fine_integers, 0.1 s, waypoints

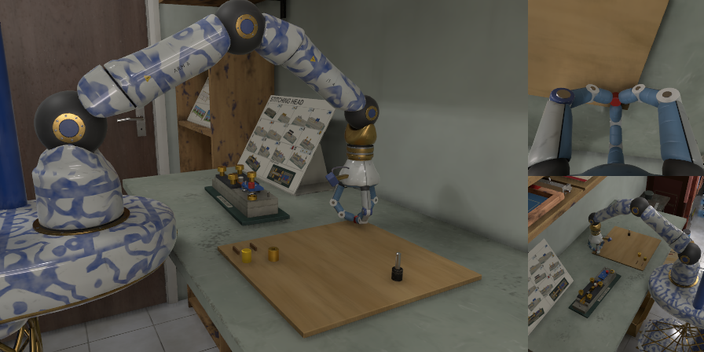R 635 -47 13, 0 0 -100, 30 95 0, 11, tips 0 -14 132, 12 6 132, -12 6 132. Base. Camera 39 -784 351, 42 87 -24, 90 -44 -1
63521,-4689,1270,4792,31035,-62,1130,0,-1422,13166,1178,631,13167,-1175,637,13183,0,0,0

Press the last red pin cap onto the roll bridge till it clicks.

63522,-4689,1274,4709,31105,-48,0,0,-934,12855,454,218,12680,-393,216,12691,-23,-25,4
